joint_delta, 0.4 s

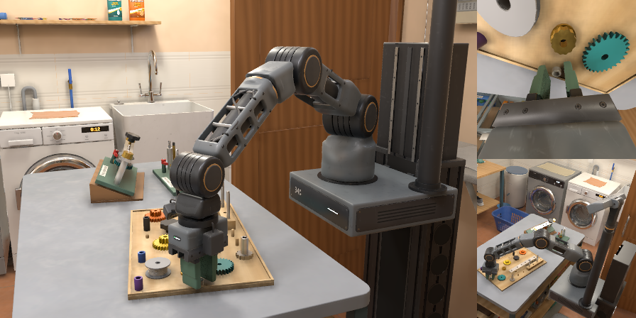R joints -30 59 65 0 56 95, 569 293 26, 0 0 -100, -91 -42 0, 27. Torso joints 537. Base. Camera 804 1060 439, -36 -90 -24, -93 38 0

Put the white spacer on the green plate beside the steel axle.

R500500500500499500473 B500500500
